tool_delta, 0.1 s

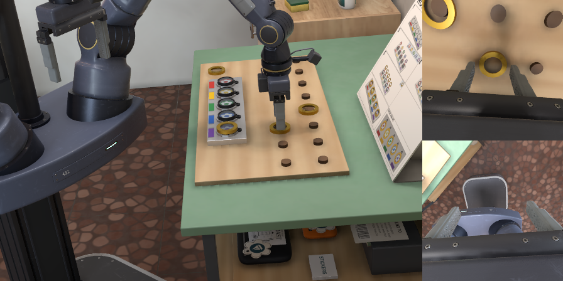R -281 450 1134, 0 100 0, -62 0 -78, 110. L 94 740 1408, 0 100 1, -1 1 -100, 58. Camera 1583, -5 49 87, 100 9 0

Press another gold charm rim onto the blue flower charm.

R500500500500500500500 L500500509
